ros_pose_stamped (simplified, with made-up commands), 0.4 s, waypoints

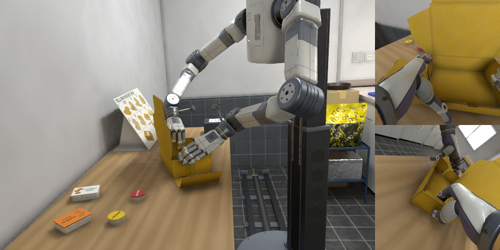R 447 -112 847, 9 12 -99, -8 99 12, 4, tips 15 31 123, 23 50 123, 6 51 122, -10 43 54, -22 42 51. L 416 75 862, 33 -49 -81, -87 -49 -6, 96, tips 15 37 106, 21 -130 107, 4 -130 108, -13 -131 105, -31 -125 83. Base. Camera 633 1199 1275, -17 -96 -24, -98 19 -7
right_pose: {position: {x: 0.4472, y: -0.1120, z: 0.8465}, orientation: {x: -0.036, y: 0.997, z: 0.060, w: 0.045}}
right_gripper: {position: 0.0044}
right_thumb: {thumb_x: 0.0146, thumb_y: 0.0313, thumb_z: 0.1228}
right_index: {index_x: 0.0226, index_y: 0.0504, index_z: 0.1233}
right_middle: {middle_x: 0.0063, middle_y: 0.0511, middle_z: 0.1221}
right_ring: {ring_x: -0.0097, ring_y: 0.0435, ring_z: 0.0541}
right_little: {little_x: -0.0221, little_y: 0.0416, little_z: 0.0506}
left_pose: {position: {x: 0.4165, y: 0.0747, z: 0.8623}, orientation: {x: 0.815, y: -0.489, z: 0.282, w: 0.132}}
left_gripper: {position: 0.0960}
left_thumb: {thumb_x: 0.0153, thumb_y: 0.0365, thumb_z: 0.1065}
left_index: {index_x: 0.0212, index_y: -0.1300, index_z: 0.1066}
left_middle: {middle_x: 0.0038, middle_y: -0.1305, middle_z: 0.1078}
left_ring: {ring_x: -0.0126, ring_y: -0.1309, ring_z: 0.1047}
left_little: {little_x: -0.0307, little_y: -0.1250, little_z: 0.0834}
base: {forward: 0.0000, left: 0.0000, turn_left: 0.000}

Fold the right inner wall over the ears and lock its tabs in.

right_pose: {position: {x: 0.4490, y: -0.1151, z: 0.8242}, orientation: {x: -0.040, y: 0.997, z: 0.060, w: 0.031}}
right_gripper: {position: 0.0000}
right_thumb: {thumb_x: 0.0163, thumb_y: 0.0419, thumb_z: 0.1199}
right_index: {index_x: 0.0220, index_y: 0.0485, index_z: 0.1227}
right_middle: {middle_x: 0.0057, middle_y: 0.0497, middle_z: 0.1217}
right_ring: {ring_x: -0.0099, ring_y: 0.0434, ring_z: 0.0556}
right_little: {little_x: -0.0214, little_y: 0.0413, little_z: 0.0512}
left_pose: {position: {x: 0.4173, y: 0.0745, z: 0.8563}, orientation: {x: 0.819, y: -0.485, z: 0.272, w: 0.143}}
left_thumb: {thumb_x: 0.0155, thumb_y: 0.0362, thumb_z: 0.1057}
left_index: {index_x: 0.0152, index_y: -0.1220, index_z: 0.1109}
left_middle: {middle_x: 0.0047, middle_y: -0.1298, middle_z: 0.1082}
left_ring: {ring_x: -0.0126, ring_y: -0.1307, ring_z: 0.1048}
left_little: {little_x: -0.0304, little_y: -0.1246, little_z: 0.0840}
base: {forward: 0.0000, left: -0.0001, turn_left: 0.000}
